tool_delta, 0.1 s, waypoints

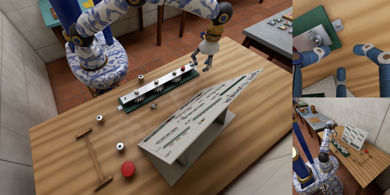R 270 510 551, 0 100 1, 92 0 -39, 47, tips 0 -30 146, 28 16 147, -28 16 146. Base. Camera 1423, -4 82 57, 100 5 0

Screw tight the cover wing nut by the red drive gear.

R485479499500499500499t500500500i500501499m499500500 B500500500
